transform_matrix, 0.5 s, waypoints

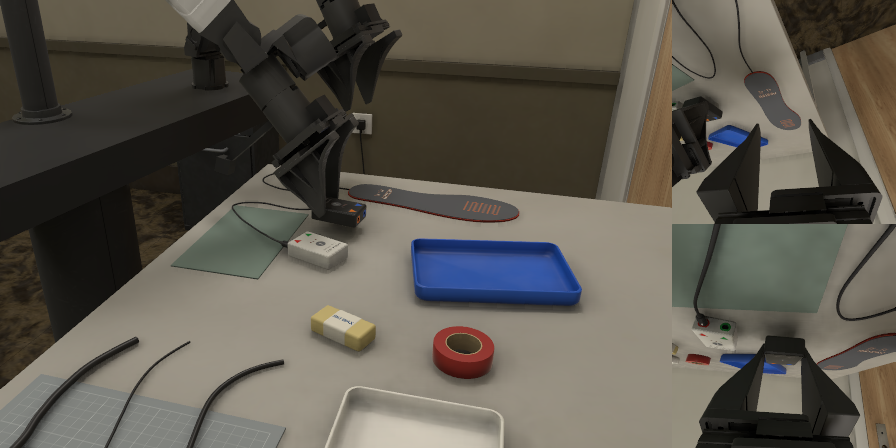R 453 25 795, 66 4 -75, -8 100 -2, 41. L 411 215 890, 52 -9 -85, 16 99 -1, 56. Camera 816 -656 1129, -41 81 -43, 89 45 0
right matrix: -0.746 -0.075 0.662 0.453 -0.066 0.997 0.038 0.025 -0.663 -0.015 -0.748 0.795; gripper: 0.041
left matrix: -0.841 0.156 0.519 0.411 0.126 0.988 -0.093 0.215 -0.527 -0.013 -0.850 0.890; gripper: 0.056

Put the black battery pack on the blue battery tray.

right matrix: -0.700 -0.228 0.676 0.556 -0.151 0.973 0.172 -0.002 -0.698 0.018 -0.716 0.841; gripper: 0.031
left matrix: -0.841 0.154 0.519 0.411 0.124 0.988 -0.092 0.215 -0.527 -0.013 -0.850 0.890
